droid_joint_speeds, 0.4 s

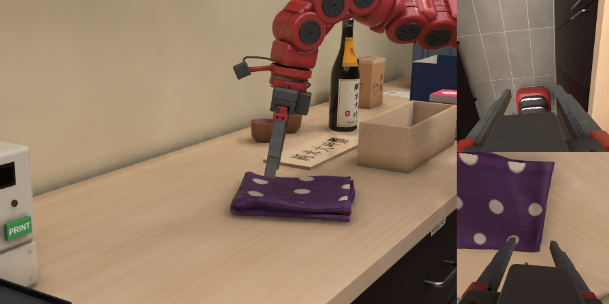R joints -1 14 32 13 43 -33 -148, 534 -527 86, 10 -12 -99, 91 40 4, 62. L joints 10 34 -22 -3 8 -29 33, 659 -49 202, 0 0 -100, 0 -100 0, 80. Torso joints 805. Camera 1584 58 407, -82 -52 -24, -54 84 1

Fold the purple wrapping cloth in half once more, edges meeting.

[0.77, -0.19, 0.17, 0.43, 0.95, -0.06, 0.91, 0.13, -0.01, 0.00, 0.01, 0.00, 0.00, 0.00, -0.01, 0.00, -0.004]
